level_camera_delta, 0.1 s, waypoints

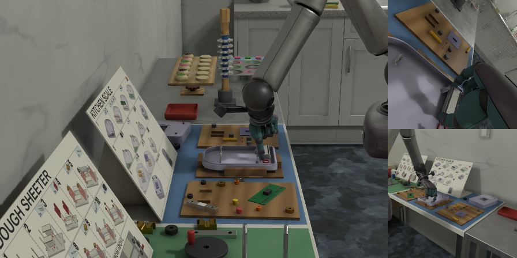R 172 601 1551, 16 98 10, 7 -11 99, 32, tips 15 14 125, 14 78 125, 7 45 63, -10 43 56, -22 42 51. Base. Camera 641, -1 33 94, 100 2 0

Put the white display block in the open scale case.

R500500500498500502486t501514498i502485498m500500500r500499501l500500500 B500500500
